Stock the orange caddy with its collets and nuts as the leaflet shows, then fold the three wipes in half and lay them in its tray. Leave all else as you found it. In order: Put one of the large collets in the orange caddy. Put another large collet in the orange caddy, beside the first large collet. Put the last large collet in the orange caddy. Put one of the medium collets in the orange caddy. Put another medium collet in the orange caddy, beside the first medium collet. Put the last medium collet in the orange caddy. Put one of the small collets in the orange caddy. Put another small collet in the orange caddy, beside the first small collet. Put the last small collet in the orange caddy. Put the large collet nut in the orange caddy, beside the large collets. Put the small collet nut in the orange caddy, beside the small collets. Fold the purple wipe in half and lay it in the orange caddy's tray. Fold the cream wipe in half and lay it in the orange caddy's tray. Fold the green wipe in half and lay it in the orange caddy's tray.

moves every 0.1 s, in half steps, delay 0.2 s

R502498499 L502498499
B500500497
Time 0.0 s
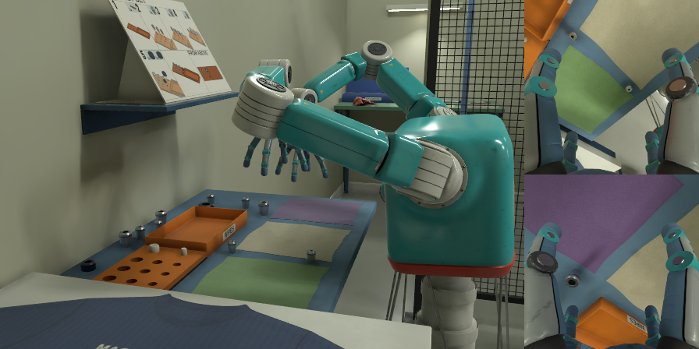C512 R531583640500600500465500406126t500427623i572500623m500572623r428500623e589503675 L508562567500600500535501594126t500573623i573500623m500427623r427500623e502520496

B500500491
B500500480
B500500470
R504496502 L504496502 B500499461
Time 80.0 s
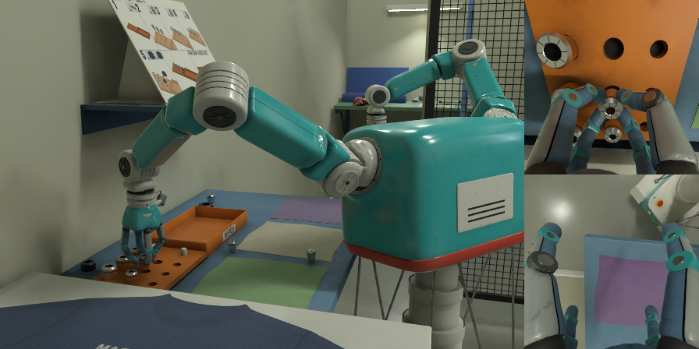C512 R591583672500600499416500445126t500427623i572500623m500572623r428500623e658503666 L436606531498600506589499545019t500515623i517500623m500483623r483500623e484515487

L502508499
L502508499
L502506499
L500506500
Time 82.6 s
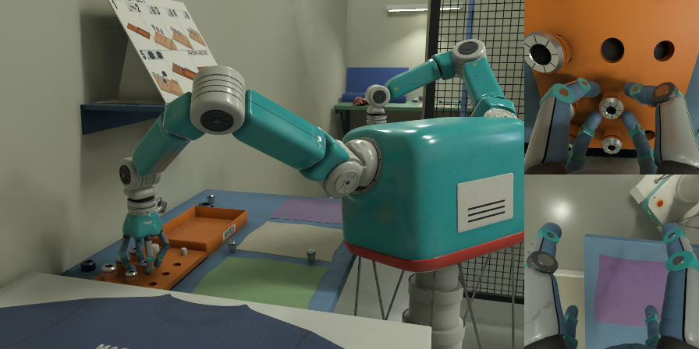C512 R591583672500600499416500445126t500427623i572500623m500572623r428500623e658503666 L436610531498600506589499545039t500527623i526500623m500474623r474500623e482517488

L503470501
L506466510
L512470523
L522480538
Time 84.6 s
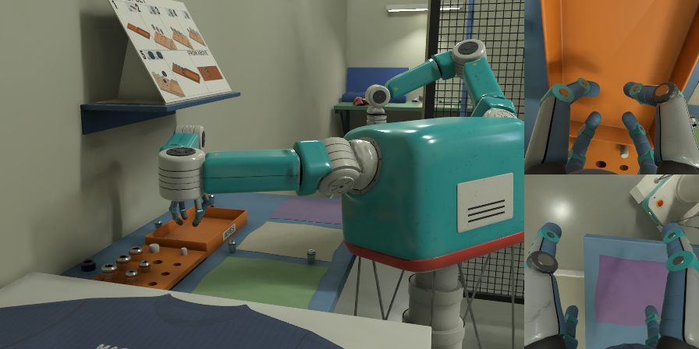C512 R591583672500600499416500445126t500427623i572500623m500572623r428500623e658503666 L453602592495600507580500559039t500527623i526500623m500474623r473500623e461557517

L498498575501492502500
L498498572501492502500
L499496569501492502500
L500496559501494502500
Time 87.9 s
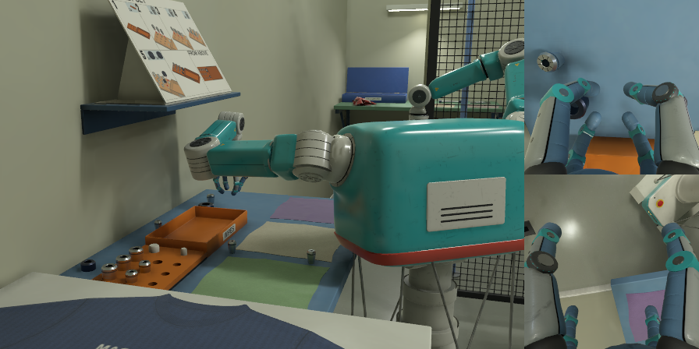C512 R623583671500600499404500473126t500427623i572500623m500572623r428500623e685503644 L475602667495599509590500544039t500527623i526500623m500474623r473500623e465562592

L462502534
L458502539
L460506535
L467506530
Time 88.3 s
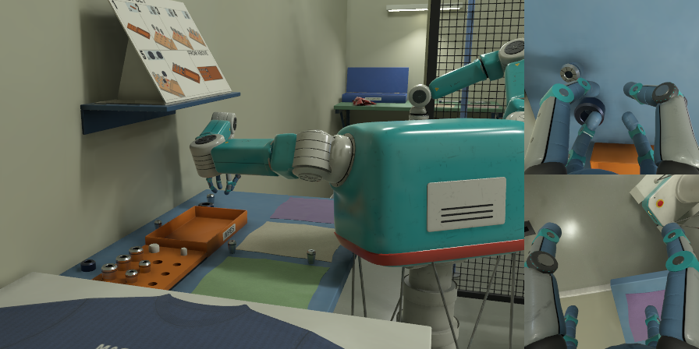C512 R623583670500600500404500473126t500427623i572500623m500572623r428500623e685503644 L468603673495599509590500544039t500527623i526500623m500474623r473500623e469561597

L473504524
L480502520
L486500511
L492498505
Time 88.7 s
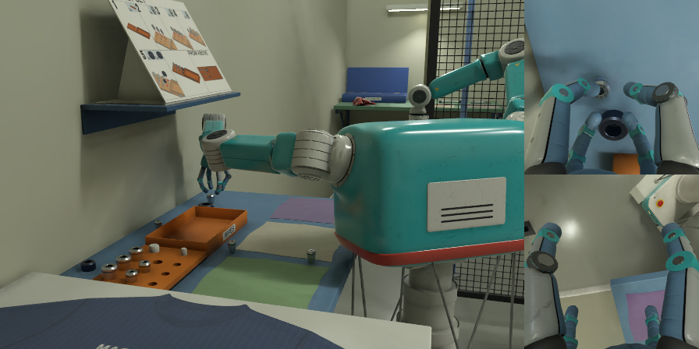C512 R623583670500600499404500473126t500427623i572500623m500572623r428500623e685503644 L461604680495599509590500544039t500527623i526500623m500474623r473500623e476559604

hold
hold
hold
L499500498
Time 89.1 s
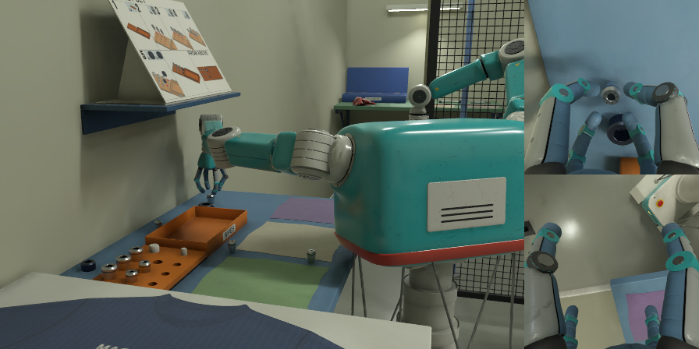C512 R623583670500600499404500473126t500427623i572500623m500572623r428500623e685503644 L458605682495599509590500544039t500527623i526500623m500474623r473500623e478558607

L500502500
L500506500
L499508498
L499514498
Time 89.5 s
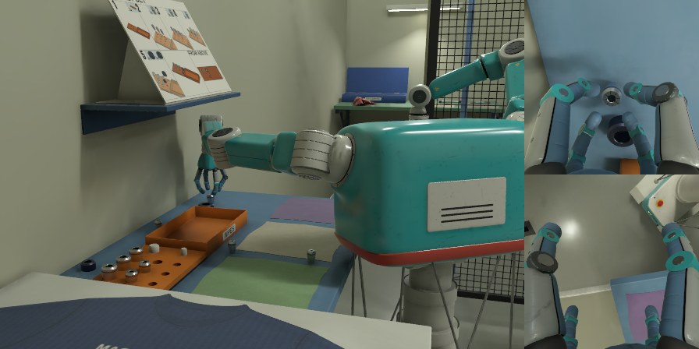C512 R623583670500600499404500473126t500427623i572500623m500572623r428500623e685503644 L458606682495599509590500544039t500527623i526500623m500474623r473500623e479558607

L499516498
L499516498
L500512500
L502508499
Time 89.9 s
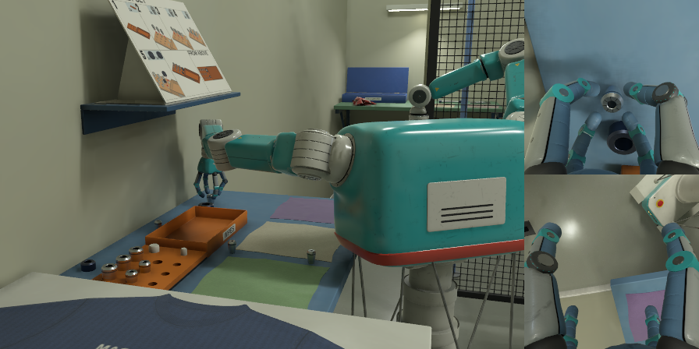C512 R623583670500600499404500473126t500427623i572500623m500572623r428500623e685503644 L458610682495599509590500544039t500527623i526500623m500474623r473500623e479560607

hold
L501498497
hold
Lt500492500i492500500m500509500r509500500
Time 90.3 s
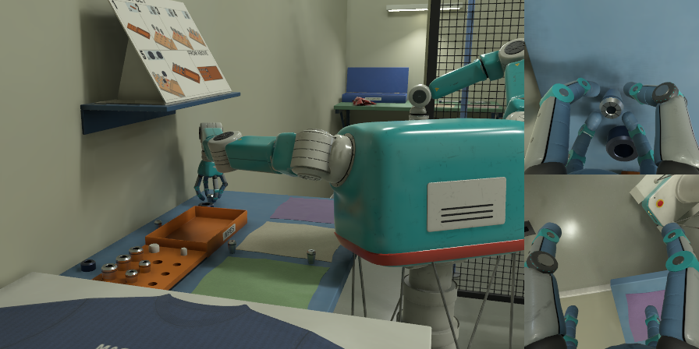C512 R623583670500600499404500473126t500427623i572500623m500572623r428500623e685503644 L458611682495599509590500544039t500527623i526500623m500474623r473500623e479561607

Lt500489500i488500500m500512500r513500500
Lt500489500i488500500m500512500
Lt500497499i495500498m500506498r506500498
Lt500495497i491500495m500510495r510500495
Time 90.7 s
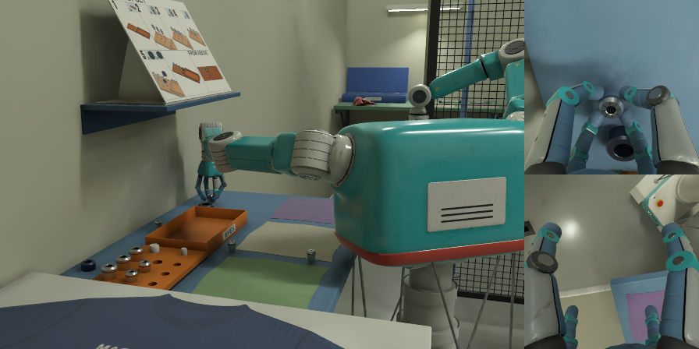C512 R623583670500600499404500473126t500427623i572500623m500572623r428500623e685503644 L458611682495599509590500544024t500518623i519500624m500481624r481500624e479561607

Lt500490495i485500492m500516491r516500491
Lt500489495i485500492m500516491r516500491
Lt500490495
Lm500515492
